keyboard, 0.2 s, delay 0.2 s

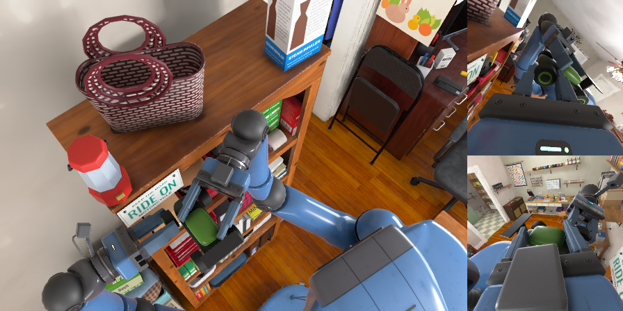R -72 688 232, -42 14 -89, -90 -2 42, 73. L -147 724 247, 79 1 61, 54 -48 -69, 42. Camera 2627, -1 87 48, 100 2 0

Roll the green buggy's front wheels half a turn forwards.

R> x10 L> r1 k12 l9 x4
